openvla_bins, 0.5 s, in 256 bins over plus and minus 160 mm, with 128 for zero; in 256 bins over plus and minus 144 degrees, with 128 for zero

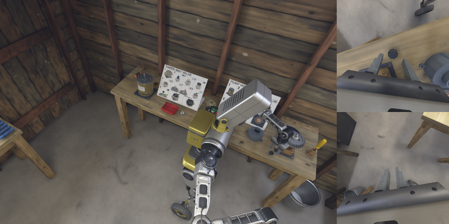R 430 632 963, 3 88 47, -99 9 -12, 17. L 784 282 1506, -3 67 75, -51 -65 56, 52. Base. Camera 1352, 2 -67 -75

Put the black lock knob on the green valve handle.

128 128 128 128 128 128 40 128 136 137 128 128 128 121 128 128 128
